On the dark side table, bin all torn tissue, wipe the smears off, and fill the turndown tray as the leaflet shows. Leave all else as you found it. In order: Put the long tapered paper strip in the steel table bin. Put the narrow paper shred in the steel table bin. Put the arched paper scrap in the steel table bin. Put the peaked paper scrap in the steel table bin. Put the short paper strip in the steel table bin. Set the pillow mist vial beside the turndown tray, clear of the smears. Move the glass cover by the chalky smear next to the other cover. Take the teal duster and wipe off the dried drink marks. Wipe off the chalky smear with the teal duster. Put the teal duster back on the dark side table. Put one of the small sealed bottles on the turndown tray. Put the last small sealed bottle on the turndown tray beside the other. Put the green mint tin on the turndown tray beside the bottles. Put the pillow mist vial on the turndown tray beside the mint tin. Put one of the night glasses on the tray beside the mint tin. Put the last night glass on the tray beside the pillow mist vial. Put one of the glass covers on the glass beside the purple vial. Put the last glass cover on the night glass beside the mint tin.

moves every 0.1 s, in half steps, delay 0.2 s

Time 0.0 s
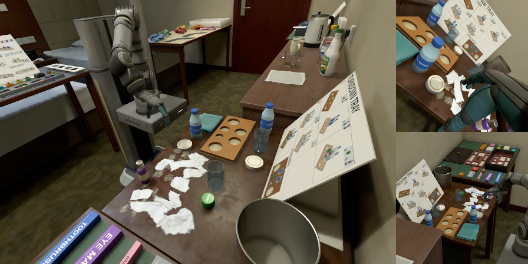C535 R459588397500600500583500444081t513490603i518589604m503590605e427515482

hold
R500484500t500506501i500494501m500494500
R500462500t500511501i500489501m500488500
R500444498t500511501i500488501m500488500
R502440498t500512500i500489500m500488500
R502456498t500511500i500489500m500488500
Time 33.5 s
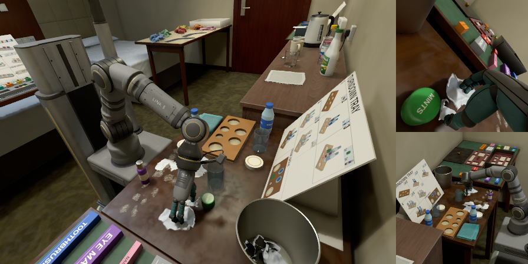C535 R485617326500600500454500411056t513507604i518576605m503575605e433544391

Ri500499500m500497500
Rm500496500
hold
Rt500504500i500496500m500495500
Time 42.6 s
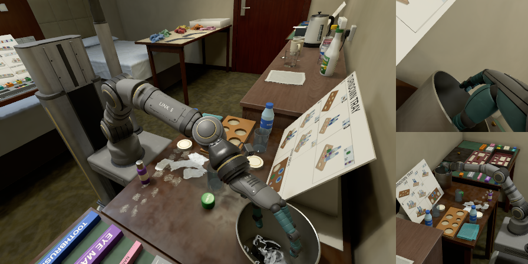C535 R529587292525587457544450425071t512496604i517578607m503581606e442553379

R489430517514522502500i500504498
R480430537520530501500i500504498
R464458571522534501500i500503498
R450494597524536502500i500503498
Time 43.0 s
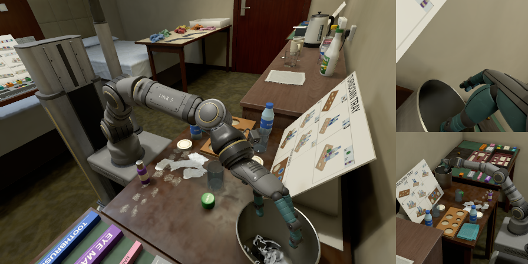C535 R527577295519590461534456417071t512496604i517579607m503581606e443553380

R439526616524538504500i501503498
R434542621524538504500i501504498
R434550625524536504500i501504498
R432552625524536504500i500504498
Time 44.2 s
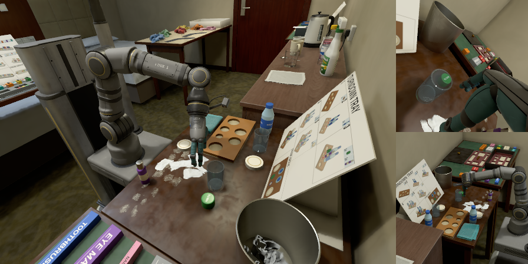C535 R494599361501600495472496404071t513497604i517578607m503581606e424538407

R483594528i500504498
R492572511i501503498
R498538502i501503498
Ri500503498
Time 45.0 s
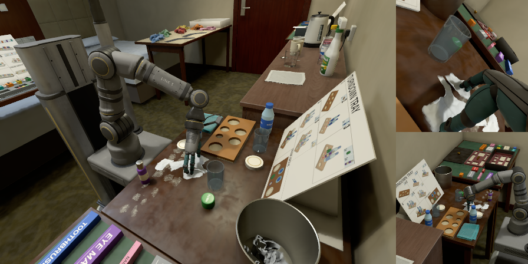C535 R490617368499600499466499406072t513497604i518581606m503582605e426539406

Ri500502498
Ri500499501
R500502498t500505500i500489502m500495500
hold
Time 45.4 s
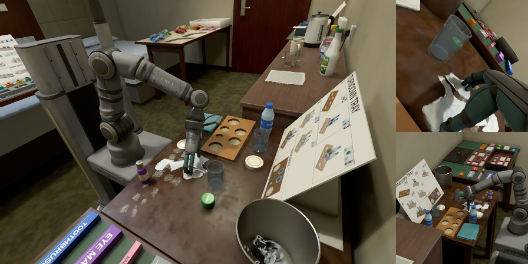C535 R490617368499600499465499406073t513497604i517583604m503582605e426539406

Rt500505500i500493500m500495500
Rt500505500i500497500m500494500
Rt500505500m500494500
Rt500501500m500499500
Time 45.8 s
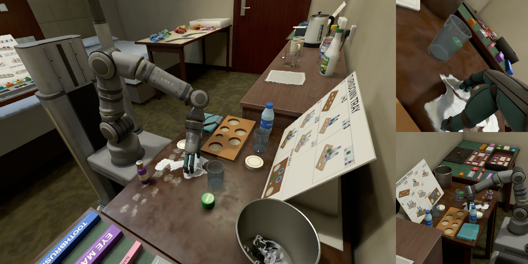C535 R490617368499600499466499406062t513501604i517574605m503578605e426539406

Rt500506500i500495500m500498500
Rt500501500i500499500m500499500
Rt500506500i500496500m500497500
Rt500501500i500501500m500497501
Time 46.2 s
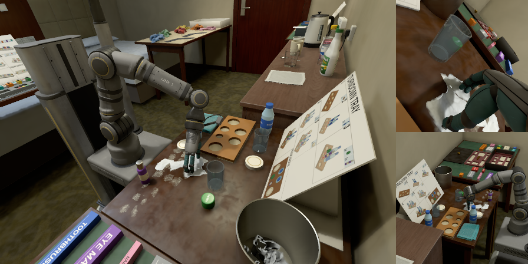C535 R490617368499600500466499406057t512504604i517572605m503576605e426539406

Rt500501500m500497501
hold
hold
Rt500502500i500498500
Rt500506500i500495500m500495500
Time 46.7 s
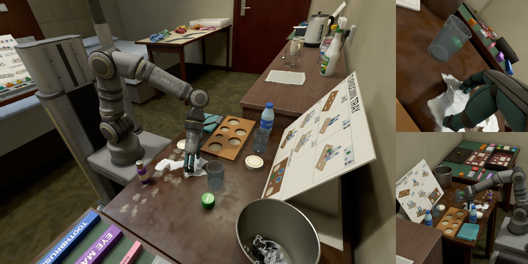C535 R490617368499600499466499406056t512505604i517573605m503574605e426539406

Ri500495500
Rt500505500i500495500
Rt500505500i500495500m500495500
Rt500505500i500495500m500495500
Ri500495500m500495500
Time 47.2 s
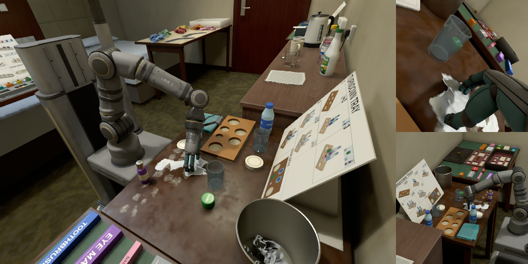C535 R490617368499600500466499406047t512509604i517567605m503571605e426539406

Rt500504500i500495500m500495500
Rt500504500i500495500m500495500
Rt500504500i500495500m500495500
Rt500504500i500495500m500495500
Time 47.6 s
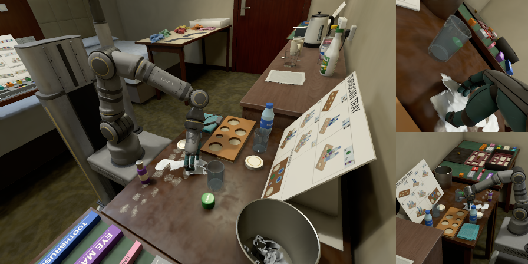C535 R490617368499600500466499406039t512513604i517563605m503565605e426539406

Rt500504500i500495500m500495500
Rt500504500i500494500m500495500
Rt500504500i500494500m500495500
Rt500505500i500493499m500495500
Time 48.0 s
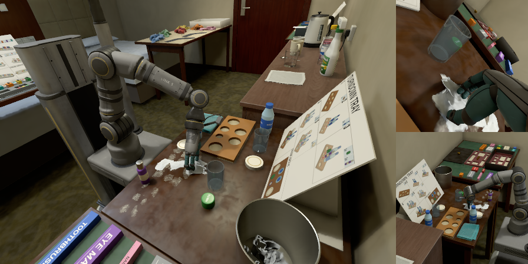C535 R490617368499600499465499406031t512517604i517561606m504559605e426539406

Rt500505500i500492499m500495500
Rt500505500i500492499m500495500
Rt500505500m500495500
Rt500505500i500495500m500495500
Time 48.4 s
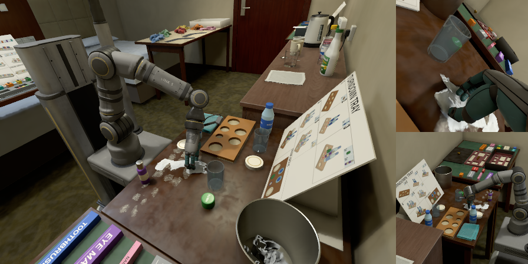C535 R490617369500600500466499406019t512521605i517553605m504553605e426539406

Rt500506500i500496500m500495500
Rt500507499i500496500m500495500
Rt500508499i500495500m500495500
Rt500509499i500495500m500495500
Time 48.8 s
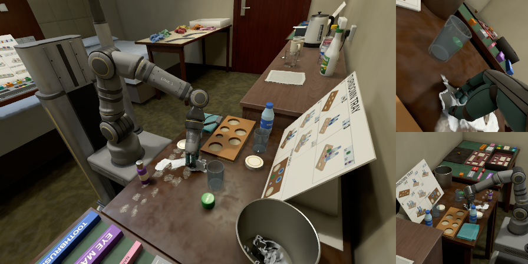C535 R490617369500600500466500406013t512523605i517549605m504547605e426539406

Ri500495500m500495500
Rt501506500i500494499m500495500
Rt500505500i500494499m500495500
Rt500506500
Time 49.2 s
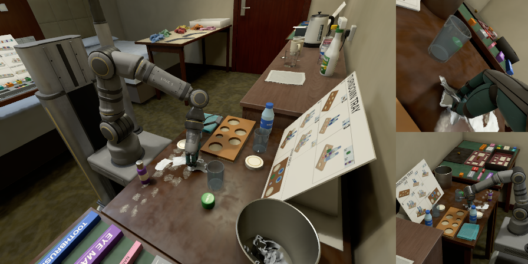C535 R490617368500600500466500406000t512531604i517544606m504542605e426539406

Rt501506499m500498499
Rt501512496i499492497m500495498
Rt502518493i499489495m501493496
hold
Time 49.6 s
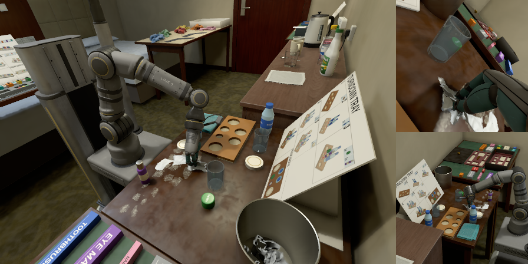C535 R490617368499600500466500406000t512531606i518542605m503540606e426539406

hold
hold
hold
R500478498496496499500
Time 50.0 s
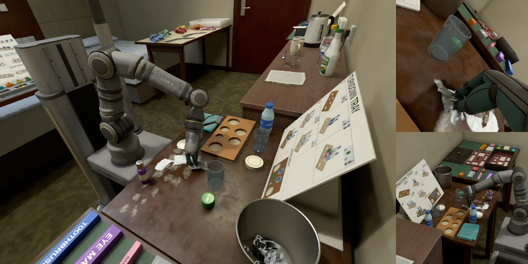C535 R490617368499600500466500406000t513532605i521540605m505540606e426539406

R502448498494492499500
R506406491488486500500
R511378480484480499500
R523368457478476501500
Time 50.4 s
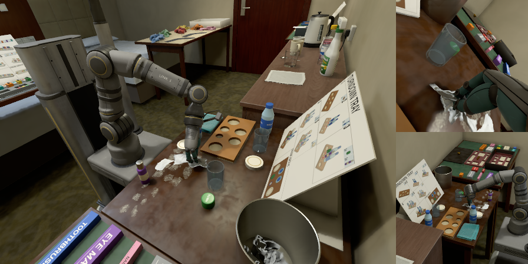C535 R490609368500600496470496405000t513532605i521540605m505540606e423538408

R534374437478476501500
R546394412478476501500
R555412393478476501500
R563428380478476501500
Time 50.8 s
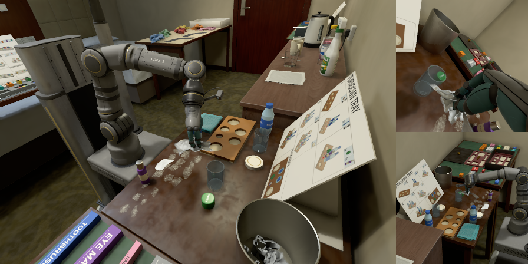C535 R497584355501598482486482403000t513532605i521539605m505540606e421538409

R566438375478476501500
R567444373480476499500
R567446373480476499500e556526442
R567444371478476499500
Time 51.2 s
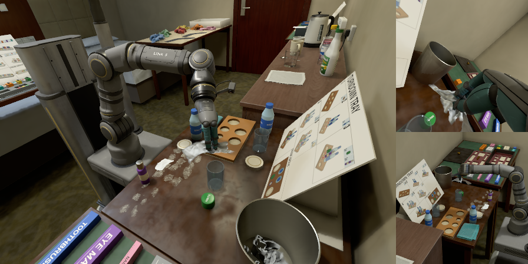C535 R507574336503596471499471404000t513532605i521539605m505540606e430540401

R567448371478476499500
R567458371476474498500
R567476373476474498500
R559514386478478499500
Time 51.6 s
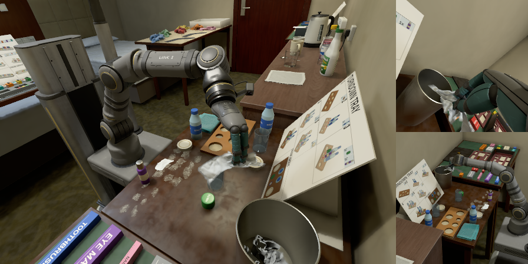C535 R519564312508592461513460409000t513532605i521539604m505540606e441547389

R549554405484484499500
R535594435490490498500
R520616461
R509608483
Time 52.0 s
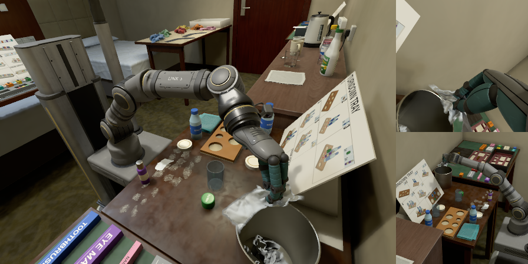C535 R528571294512587453522451416000t513532605i521539604m505540606e449558380

R503582496
R500544500
R500520500
hold
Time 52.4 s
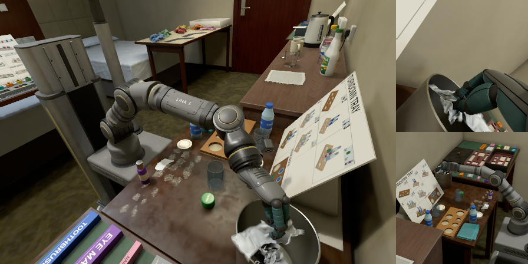C535 R529587292513587452523450416000t513532605i521539604m505540606e449558380

hold
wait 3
R500498500t502515494i496493497m499495497
R500496500t501504497i497503500m499505499
Rt500490500i498516502m499520502
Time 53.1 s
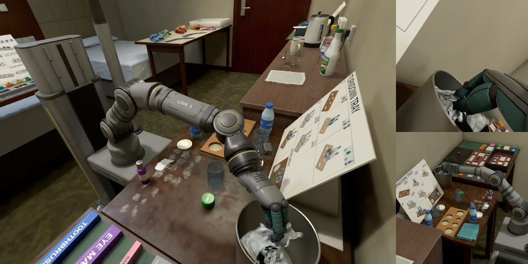C535 R529587292513587452523450416000t512532605i520540605m504540606e450558380

Rt501484500i500519501m500521500
Rt501483500i499518500
Rt500490499i499512499m500508498
Rt500496500
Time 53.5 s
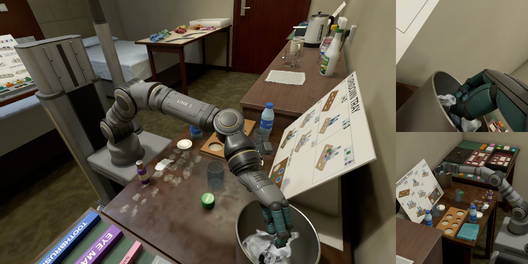C535 R529587292514587452523450416029t513518605i518559606m503560606e450558380

Rt500499500i500502500
hold
R498496500
R498474500502504500500
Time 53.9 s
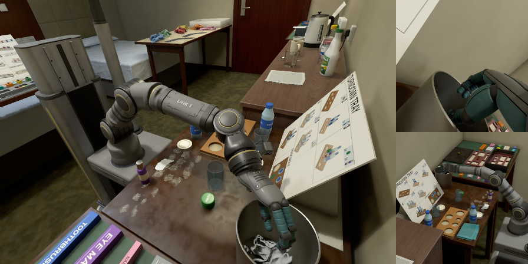C535 R529587292514587452523450416035t513516604i518563605m503563605e450558380

R496448501506512499500
R485432516512520498500
R470434534516526499500
R448464563518528499500
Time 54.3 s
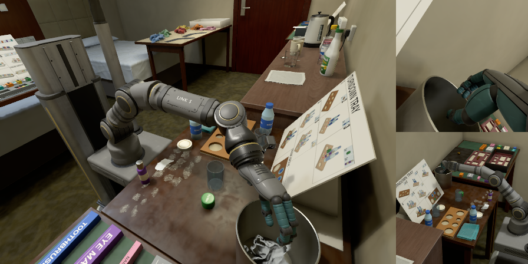C535 R528578294511589455515454412034t513516604i518562605m503563605e451559380

R428502584521530497500
R411532599521530497500e426424557
R405548604521530497500
R402556606518530499500
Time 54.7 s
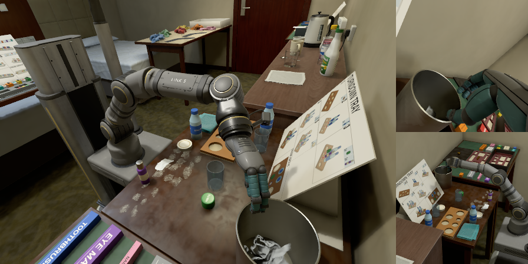C535 R517577307506593464500464407034t513516604i518562605m503563605e444550387

R404558608520530499500
R404558608520530499500
R404558608520530499500
R402558606520530499500
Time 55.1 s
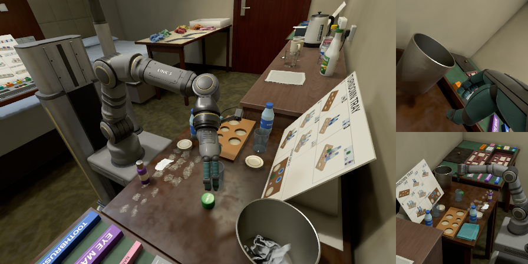C535 R500588327502596474482474405034t513516604i518562605m503563605e430541399

R402558606520530499500
R402558606522530499500
R404560608522530499500
R404558606520530499500
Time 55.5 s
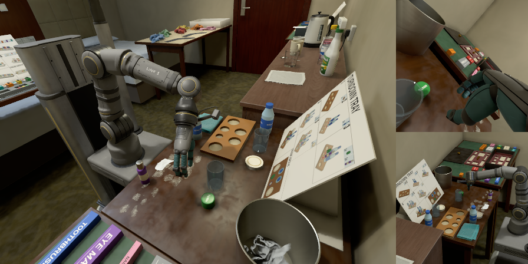C535 R480599350500599486463488408034t513516604i518562605m503563605e418537408

R405558602520528499500
R420554587518524501500
R436552569514520500500
R463552541
